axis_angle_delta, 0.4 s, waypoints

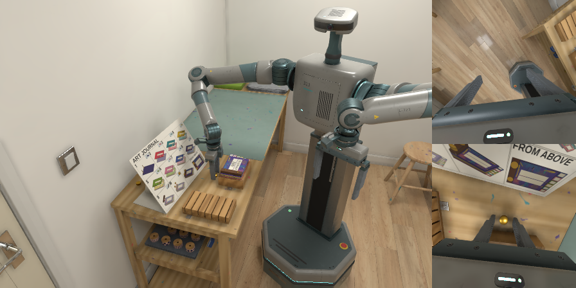R 458 -327 14, 0 0 -100, -87 -50 0, 50. L 473 311 349, 0 0 -100, 0 -100 0, 128. Base. Camera 1237 648 1013, -53 -65 -55, -76 65 -4

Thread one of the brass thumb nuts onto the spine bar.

right position: 0.0 0.1 0.1; rotation: -0.03 1.00 -0.05 0.1; gripper: 1.5
left position: 0.0 0.0 0.0
base: 0.0 0.0 0.0
